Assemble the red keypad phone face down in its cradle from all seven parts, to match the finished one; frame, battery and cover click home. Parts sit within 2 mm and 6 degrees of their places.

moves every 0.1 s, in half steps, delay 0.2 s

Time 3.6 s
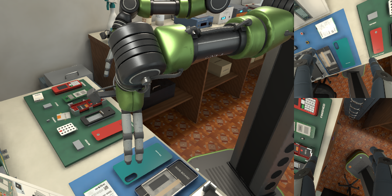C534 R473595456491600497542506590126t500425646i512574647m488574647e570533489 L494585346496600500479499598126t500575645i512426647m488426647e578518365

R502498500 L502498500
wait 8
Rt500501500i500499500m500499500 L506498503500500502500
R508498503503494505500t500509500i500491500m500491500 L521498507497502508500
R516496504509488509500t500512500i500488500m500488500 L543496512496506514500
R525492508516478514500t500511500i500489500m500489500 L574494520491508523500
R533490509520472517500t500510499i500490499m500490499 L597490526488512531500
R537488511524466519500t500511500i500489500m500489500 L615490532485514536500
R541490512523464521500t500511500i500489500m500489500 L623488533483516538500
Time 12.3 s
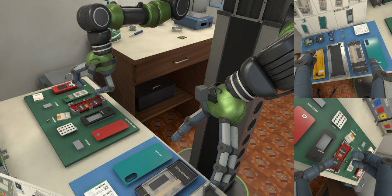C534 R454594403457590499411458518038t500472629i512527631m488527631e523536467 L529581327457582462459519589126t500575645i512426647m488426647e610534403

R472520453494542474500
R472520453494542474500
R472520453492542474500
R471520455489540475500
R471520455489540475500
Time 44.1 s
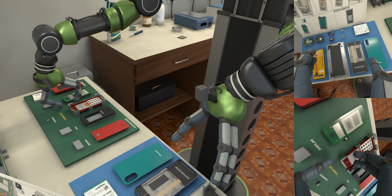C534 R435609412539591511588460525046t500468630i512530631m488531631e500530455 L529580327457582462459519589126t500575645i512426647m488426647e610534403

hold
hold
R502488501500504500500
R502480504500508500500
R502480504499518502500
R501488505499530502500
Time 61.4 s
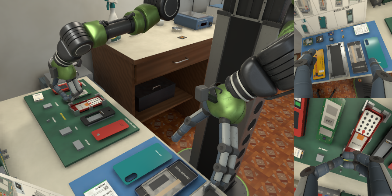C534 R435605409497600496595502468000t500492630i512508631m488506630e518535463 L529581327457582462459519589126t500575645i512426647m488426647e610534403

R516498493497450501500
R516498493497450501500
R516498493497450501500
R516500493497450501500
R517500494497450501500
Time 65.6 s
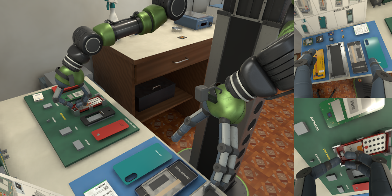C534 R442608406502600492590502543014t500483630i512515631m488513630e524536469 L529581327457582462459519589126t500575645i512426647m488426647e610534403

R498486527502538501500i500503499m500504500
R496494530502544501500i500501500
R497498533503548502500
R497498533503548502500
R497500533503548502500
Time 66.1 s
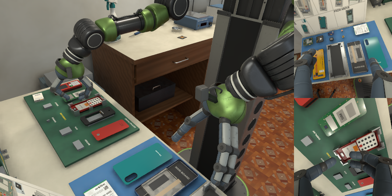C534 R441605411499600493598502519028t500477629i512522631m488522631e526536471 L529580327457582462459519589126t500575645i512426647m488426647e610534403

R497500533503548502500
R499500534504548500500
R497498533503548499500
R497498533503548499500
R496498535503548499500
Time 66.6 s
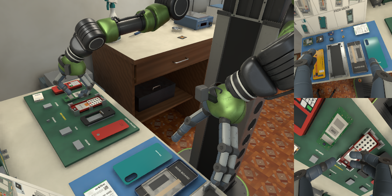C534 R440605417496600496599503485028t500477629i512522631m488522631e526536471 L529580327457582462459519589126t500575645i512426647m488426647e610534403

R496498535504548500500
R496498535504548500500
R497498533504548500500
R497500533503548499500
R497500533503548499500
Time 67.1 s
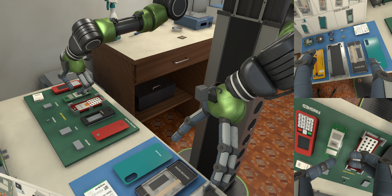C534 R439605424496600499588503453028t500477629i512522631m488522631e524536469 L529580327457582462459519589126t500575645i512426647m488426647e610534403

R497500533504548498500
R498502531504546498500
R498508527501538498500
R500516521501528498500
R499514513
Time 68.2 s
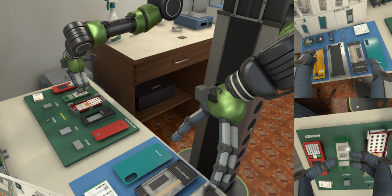C534 R438608432498600503563503423028t500477629i512522631m488522631e519535466 L529580327457582462459519589126t500575645i512426647m488426647e610534403

R500532500
R502526501
R502518501
hold
hold
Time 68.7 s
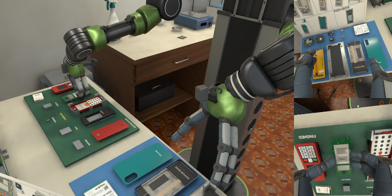C534 R438613432498600503563503423028t500477629i512522631m488522631e518535465 L529581327457582462459519589126t500575645i512426647m488426647e610534403

hold
Rt500505500i500495500m500495500
hold
Ri500495500m500495500
Rt500501499i500499499m500499499
Rt500503498i500498498m500498498
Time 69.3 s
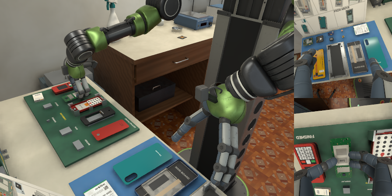C534 R438614432498600503563503423023t500479630i512520631m488519631e518535465 L529580327457582462459519589126t500575645i512426647m488426647e610534403

hold
Rt500504498i500497499m500497499
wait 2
R502482501
R505464499
R518450481
R537448461
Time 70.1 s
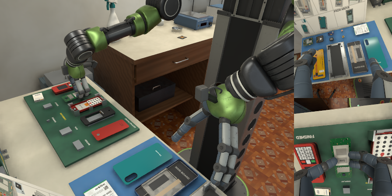C534 R438613432498600503563503423023t500479629i512520631m488520631e518535465 L529581327457582462459519589126t500575645i512426647m488426647e610534403

R558462436498502499500
R571482418497502498500
R566506423
R554526439
R533534464
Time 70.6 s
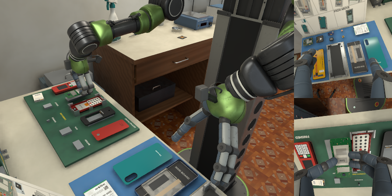C534 R447605421498600502563503422023t500479629i512520631m488520631e521535465 L530580327457582462459519589126t500575645i512426647m488426647e610534403

R516532484
R506522497
hold
R502502501498500499500
hold
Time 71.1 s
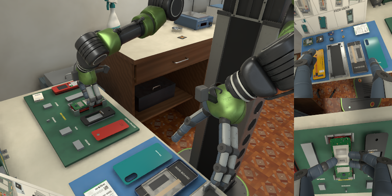C534 R453611415499600501563502422023t500479629i512520631m488520631e520535463 L529581327457582462459519589126t500575645i512426647m488426647e610534403

hold
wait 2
R499500502
R499502502
R499506502
R500506500
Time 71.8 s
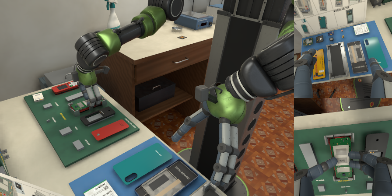C534 R452611415499600501563501422023t500479629i512520631m488520631e520535463 L529581327457582462459519589126t500575645i512426647m488426647e610534403

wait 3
Rt500503499i500498499m500497499
Rt500501500i500499500m500499500
Rt500499500i500501500m500501500
Rt500498500i500503500m500503500
hold
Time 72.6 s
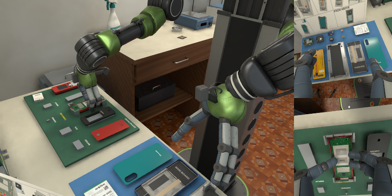C534 R452612415499600501563501422023t500479629i512520631m488520631e520535463 L529580327457582462459519589126t500575645i512426647m488426647e610534403

hold
hold
hold
R501482503
R503464499t500496500i500504500m500504500
R514456485t500492500i500508500m500508500
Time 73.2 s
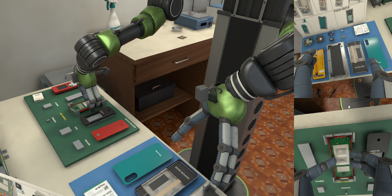C534 R452612415499600501563501422028t500477629i512522631m488522631e520535463 L529580327457582462459519589126t500575645i512426647m488426647e610534403

R527460465m500507500
R545474438502500501500t500495500
R556488419
R555504421
R543514437
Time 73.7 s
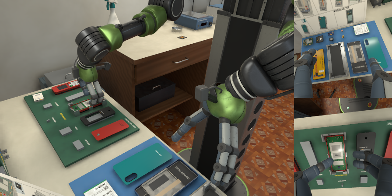C534 R457605408499600501563502422043t500470630i512530631m488530631e520535461 L529580327457582462459519589126t500575645i512426647m488426647e610534403

R527514462
hold
hold
R502500501
hold
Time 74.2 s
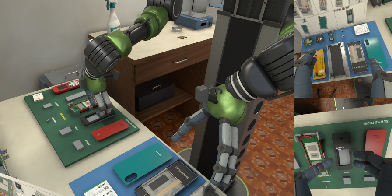C534 R463607398499600502562502422044t500469629i512530631m488530631e519534456 L529581327457582462459519589126t500575645i512426647m488426647e610534403

hold
R501508503
R501518503
R501526503
R502528501
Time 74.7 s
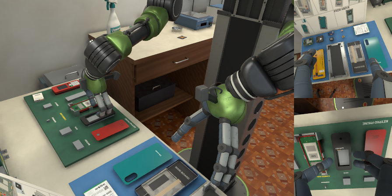C534 R463609398499600502562502422044t500469629i512530631m488530631e519534456 L529581327457582462459519589126t500575645i512426647m488426647e610534403

R502524501
R502516501
hold
hold
R501500503
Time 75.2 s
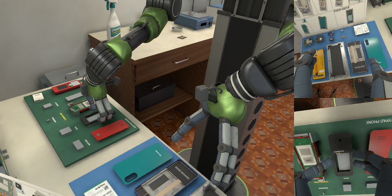C534 R463613398499600502562502422044t500469629i512530631m488530631e518534455 L529581327457582462459519589126t500575645i512426647m488426647e610534403

Rt500504500i500495500m500495500
Rt500505500
Rt500505500i500495500m500495500
Rt500501500i500499500m500499500
Rt500502499i500499499m500499499
Rm500498498
Rt500504499i500497499m500496499
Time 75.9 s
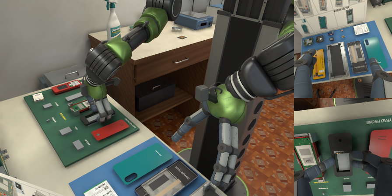C534 R463613398499600501562502422036t500473630i512526631m488526631e518534455 L530581327457582462459519589126t500575645i512426647m488426647e610534403

hold
hold
R502482501t500504498
R501464503500502500500
R499450502496508502500
R499450506495518504500
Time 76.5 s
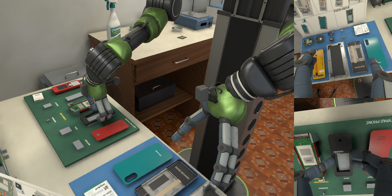C534 R463611398499600502562502422036t500473629i512526631m488526631e518534455 L529581327457582462459519589126t500575645i512426647m488426647e610534403

R498462508492530507500
R497474510488540509500
R496484511486544508500
R494488510484546507500
R494490510484548507500
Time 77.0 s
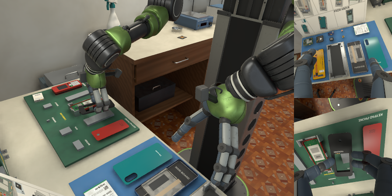C534 R463604399494600496545499411036t500473629i512526631m488526631e520534458 L530581327457582462459519589126t500575645i512426647m488426647e610534403

R494490510484548507500
R496492511483548506500
R495492513484546504500
R496494511482546503500
R496494511483546502500
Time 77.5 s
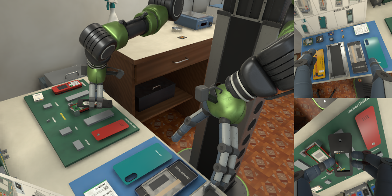C534 R461602401487598487514489402036t500473629i512526631m488526631e520535461 L529581327457582462459519589126t500575645i512426647m488426647e610534403

R496496511483548502500
R494496510484548500500
R495498513482548499500
R495498513482548499500
R496500511483548497500
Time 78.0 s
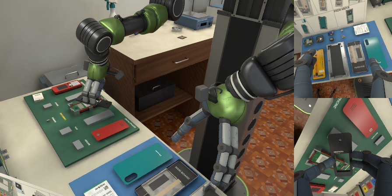C534 R460601403480596481481478404036t500473629i512526631m488526631e521535463 L529581327457582462459519589126t500575645i512426647m488426647e610534403

R494500510484546495500
R494502510485546494500
R494504510485546494500
R494506510486548492500
R494506510485548489500
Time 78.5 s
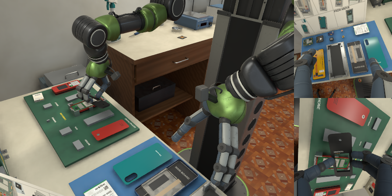C534 R458602405476595478450469419036t500473629i512526631m488526631e522535465 L529580327457582462459519589126t500575645i512426647m488426647e610534403

R494502510485548489500
R494498510486548487500
R494494510488548489500
R494492510488548489500
R494492510488548489500
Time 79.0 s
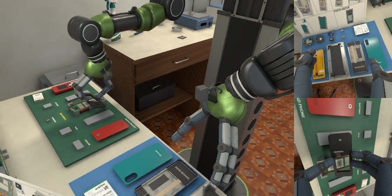C534 R457602406476594477424467444036t500473629i512526631m488526631e521535466 L529580327457582462459519589126t500575645i512426647m488426647e610534403

R496492511488546489500
R496494511491546488500
R494496510492546486500
R492496509493548484500
R492498509494548483500
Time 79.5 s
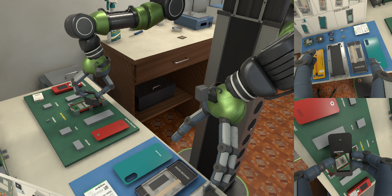C534 R455601408476595478408471475036t500473629i512526631m488526631e522536467 L529580327457582462459519589126t500575645i512426647m488426647e610534403

R494500510497548482500
R494502510498546483500
R492502509498546483500
R492502509498546483500
R493502508500548484500
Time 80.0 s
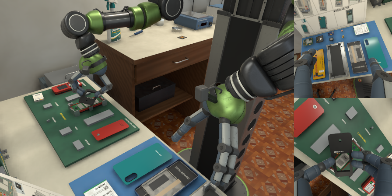C534 R454601410482597483402483508036t500473629i512526631m488526631e520535467 L529581327457582462459519589126t500575645i512426647m488426647e610534403

R493504508501548482500
R493506508503548483500
R494506510503548483500
R494506510505548484500
R494506510505548484500
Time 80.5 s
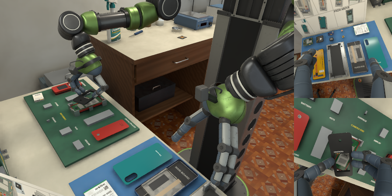C534 R452603412489599489409494541036t500473629i512526631m488526631e517535467 L529580327457582462459519589126t500575645i512426647m488426647e610534403

R493508508506546485500
R493508508506546485500
R493512508507544488500
R495516509507540488500
R497524505505530491500
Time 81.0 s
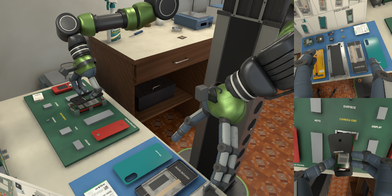C534 R451604414497600496427501568036t500473629i512526631m488526631e516535466 L529580327457582462459519589126t500575645i512426647m488426647e610534403

R498524503503518495500
R501520503
hold
hold
hold
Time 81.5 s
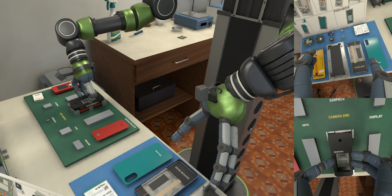C534 R450609415501600499437502578036t500473629i512526631m488526631e514535466 L529580327457582462459519589126t500575645i512426647m488426647e610534403

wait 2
R502500501
R500502500
R500504500
R500506500
R502506501
R502506501
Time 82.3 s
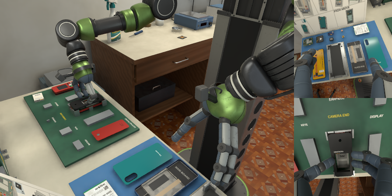C534 R450610414501600499437502578036t500473629i512526631m488526631e514535466 L529580327457582462459519589126t500575645i512426647m488426647e610534403

R502506501
hold
R502502501
hold
hold
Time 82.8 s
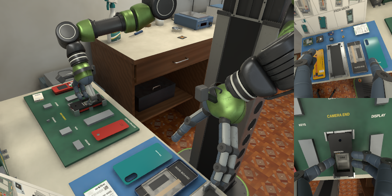C534 R450611414501600499437502578036t500473629i512526631m488526631e514534466 L529580327457582462459519589126t500575645i512426647m488426647e610534403

Rt500502499i500498499m500498499
Rt500500501i500499500m500499500
Rt500498500i500502500m500502500
Rt500497500i500503500m500503500
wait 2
R502496501
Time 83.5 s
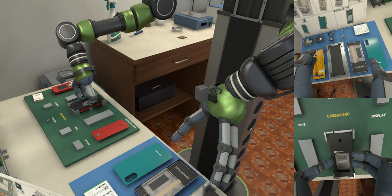C534 R450611414501600499437502578041t500470629i512528631m488528631e514534466 L529581327457582462459519589126t500575645i512426647m488426647e610534403

R502492501498500499500
R502490501497500498500t500505500i500495500m500495500
hold
Rt500505500i500495500m500495500
R502498501i500498500m500498500
Rt500502499i500498499m500498499
